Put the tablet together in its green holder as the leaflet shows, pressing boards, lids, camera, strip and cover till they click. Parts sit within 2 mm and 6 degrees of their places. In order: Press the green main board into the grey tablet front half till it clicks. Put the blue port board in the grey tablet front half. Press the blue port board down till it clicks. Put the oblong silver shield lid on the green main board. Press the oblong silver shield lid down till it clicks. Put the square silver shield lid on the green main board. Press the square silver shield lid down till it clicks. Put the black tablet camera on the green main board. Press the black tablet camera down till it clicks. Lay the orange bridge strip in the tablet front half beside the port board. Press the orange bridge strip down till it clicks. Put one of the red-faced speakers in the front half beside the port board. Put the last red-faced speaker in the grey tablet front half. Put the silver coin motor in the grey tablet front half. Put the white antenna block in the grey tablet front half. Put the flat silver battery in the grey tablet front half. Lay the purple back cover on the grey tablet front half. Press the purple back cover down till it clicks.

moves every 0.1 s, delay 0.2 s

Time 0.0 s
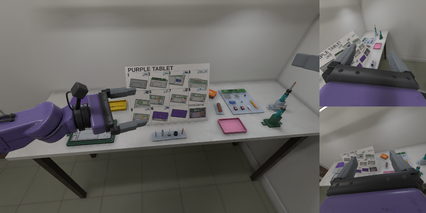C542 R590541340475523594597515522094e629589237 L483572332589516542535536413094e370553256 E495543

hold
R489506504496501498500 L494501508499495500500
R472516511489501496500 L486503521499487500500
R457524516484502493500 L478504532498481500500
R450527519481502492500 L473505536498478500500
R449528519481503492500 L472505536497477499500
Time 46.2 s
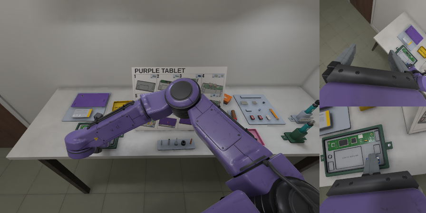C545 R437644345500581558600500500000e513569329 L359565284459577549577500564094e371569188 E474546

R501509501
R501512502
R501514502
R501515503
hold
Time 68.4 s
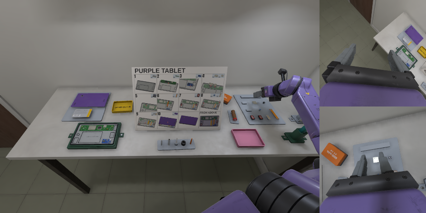C545 R633638407498577564600501502037e615598291 L359565284459577549577500564094e371569188 E474546

hold
hold
hold
hold
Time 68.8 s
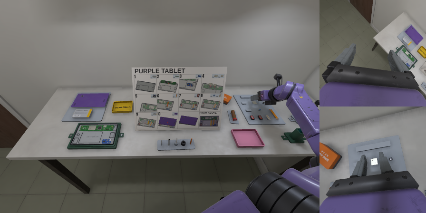C545 R634642408499577564600500501037e615598291 L359565284459577549577500564094e371569188 E474546

R501505500500500500492
R501509499
R501511499
R500510500
hold
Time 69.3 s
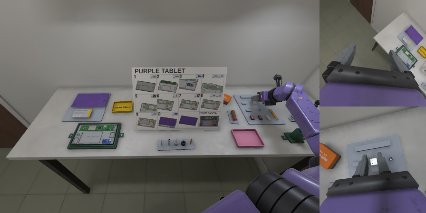C545 R634644408499577564600500501029e614599291 L359565284459577549577500564094e371569188 E474546

R500503500
hold
hold
hold
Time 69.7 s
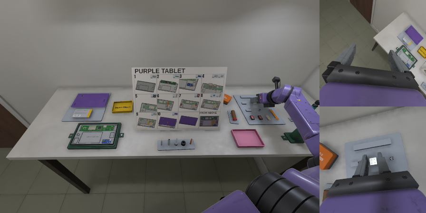C545 R634646408499577564600500501029e614599291 L359565284459577549577500564094e371569188 E474546

R500500500500500499488
hold
hold
hold
hold
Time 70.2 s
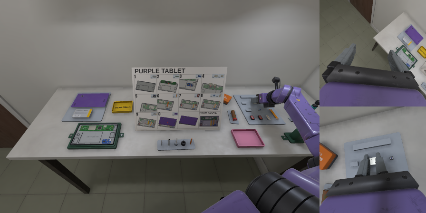C545 R634646408500577564600499501020e614599291 L359565284459577549577500564094e371569188 E474546

R500500500500500500496
R498489499
R495469496500499500500
R489451491500497500500
R483443485499496501500
R474445479499494501500
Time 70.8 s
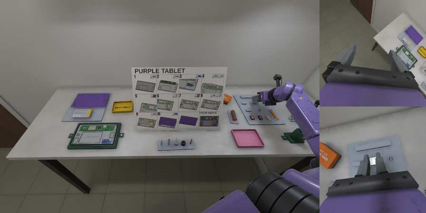C545 R633638407499576565600499502020e615598289 L359565284459577549577500564094e371569188 E474546

R465452474500492500500
R456462469500489500500
R450472465500488500500
R446479463499487501500
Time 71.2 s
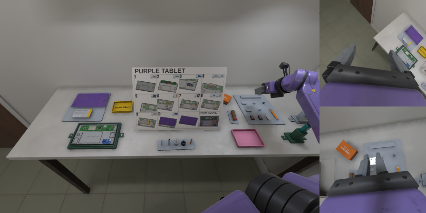C545 R621620398493576564599499511020e618598282 L359565284459577549577500564094e371569188 E474546

R444483462499487500500
R444483463499486501500
R444483463499486501500
R443484463499486501500
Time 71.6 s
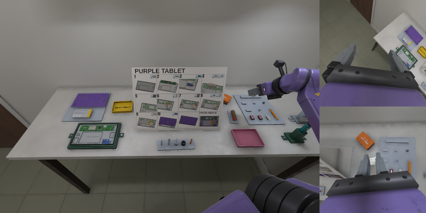C545 R602612385484576562596499526020e618601273 L359565284459577549577500564094e371569188 E474546

R441486464499486500500
R440489466500486500500
R437493469500485501500
R436496472499485501500
